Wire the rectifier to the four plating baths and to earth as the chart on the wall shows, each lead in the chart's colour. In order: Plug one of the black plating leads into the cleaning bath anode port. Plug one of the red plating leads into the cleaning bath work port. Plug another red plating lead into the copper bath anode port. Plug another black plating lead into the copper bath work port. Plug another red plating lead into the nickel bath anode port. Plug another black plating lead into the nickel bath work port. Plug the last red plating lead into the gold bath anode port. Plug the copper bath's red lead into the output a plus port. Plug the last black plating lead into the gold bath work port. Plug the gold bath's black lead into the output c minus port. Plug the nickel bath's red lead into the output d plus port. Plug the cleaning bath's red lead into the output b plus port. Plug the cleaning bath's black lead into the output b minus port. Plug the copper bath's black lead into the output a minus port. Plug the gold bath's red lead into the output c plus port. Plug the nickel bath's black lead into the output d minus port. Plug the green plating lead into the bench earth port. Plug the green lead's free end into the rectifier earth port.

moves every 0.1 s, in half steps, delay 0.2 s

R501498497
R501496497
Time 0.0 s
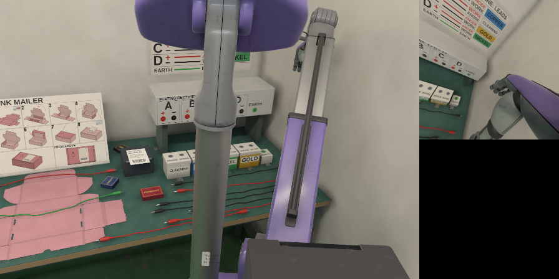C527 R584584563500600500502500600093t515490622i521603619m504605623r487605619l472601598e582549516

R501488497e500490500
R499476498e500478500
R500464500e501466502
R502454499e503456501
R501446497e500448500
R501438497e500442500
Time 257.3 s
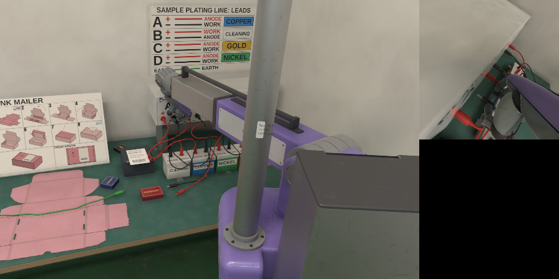C527 R472652589469595504587527541000t519537604i519558604m507532569r492529563l483531556e479597551

R499496509
R498498507
R500498504
Rt501511492i502491495m500500501
Rt502513491i503489494
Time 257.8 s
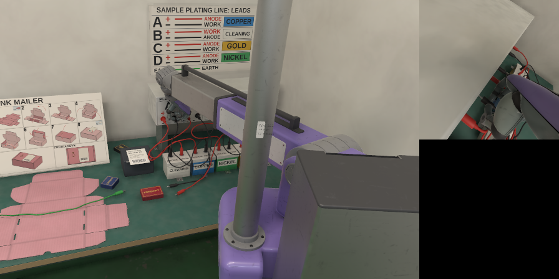C527 R471652591468595504586528542000t518537604i519558604m507532569r492529563l483531556e479597553

Rt502514489i503487492
Rt503516488i501485490
Rt504519486i498484489
R501498504t505519485
R501498504i503485490
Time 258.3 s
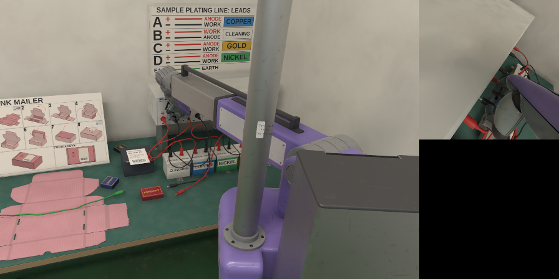C527 R471652591468595504586528542000t517537604i519557603m507532570r492529563l483531556e479597553

hold
R500498504
hold
hold
R504498499
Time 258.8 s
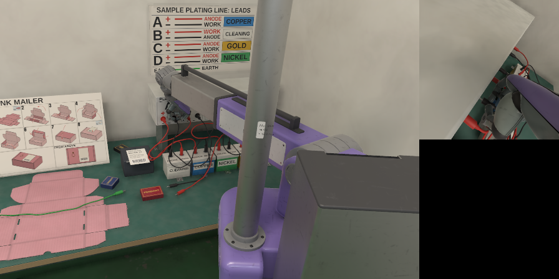C527 R471652591468595504586528542000t517537604i520557603m507532570r492529563l483531556e479597553

R504498494
R507502491
R508502488t503516487i502489494
R506502493t502511491i501493497m500500499l501500500
R501500502t502509492i501495498
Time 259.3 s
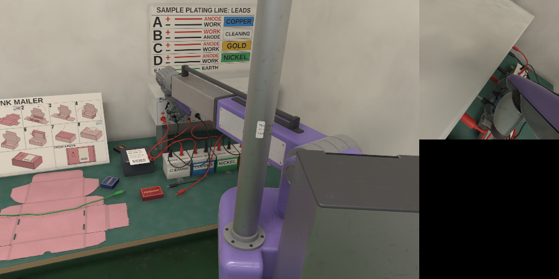C527 R471652590468595504586528542000t519537605i519557603m507532570r492529563l483531556e480597552

R499500509l500500501
R499498509
R500498504
hold
Rt500511491i501491496m500500501l501500501
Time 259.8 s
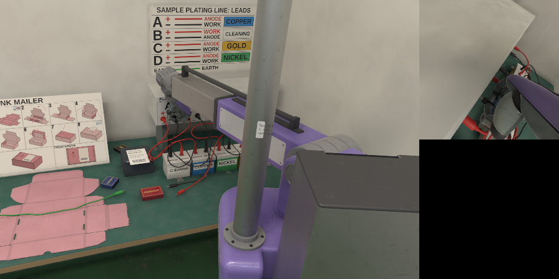C527 R471653591468595504586528542000t520537604i519558604m507532569r492529563l483531556e479597553

Rt501513490i502489495
Rt501515488i503488493
Rt501517487i502486492
Rt502518485i503485490
Rt501514489i502490495m500500499l501500500
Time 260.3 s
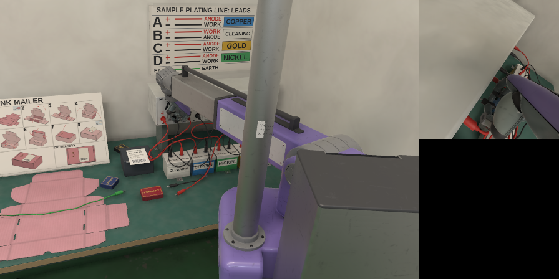C527 R471653591468595504586528542000t519537604i519557604m507532570r492529563l483531556e479597553

R501496497497500499500t501511491i500493496
R503494497494502496500t501509492i501495498
R503494497492502497500
Ri501494498l500500501
Rm500500501
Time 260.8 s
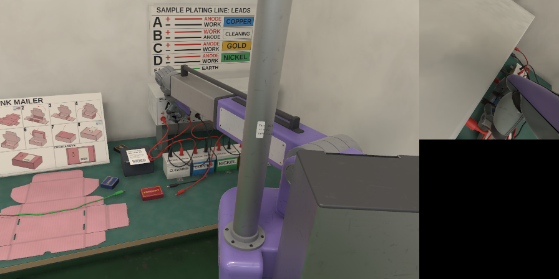C527 R471652591470595501587527540000t519537604i519558604m507532569r492529563l483531556e478597554

hold
hold
R499498503500504500500t501510492i502492496l501500501
R498498507500508500500
R495498510497508499500
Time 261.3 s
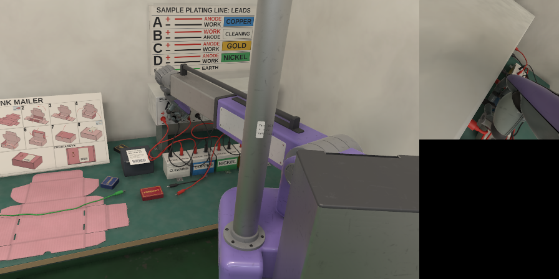C527 R471652591470595501588528539000t519537604i519559605m507532570r492529563l483531556e478596555

R496498512497508499500t502511492i501490495
R494498517497508499500t502513490i501488493
R496500517497508499500t503514490i502486491
R495498515497508499500t503516491i503481486
R497498510498508501500t502514493i502485487
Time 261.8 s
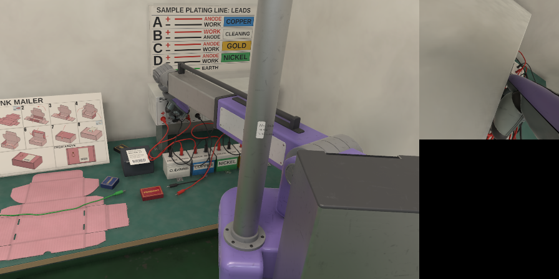C527 R470652594471596501591527533000t518543599i521553602m507532570r492529563l483531556e475596560

R498496507498506501500t503517491i504484486
Rt503517490
Rt503517489i504484486
R502498499500500500500t504517489
hold
Rt504516489
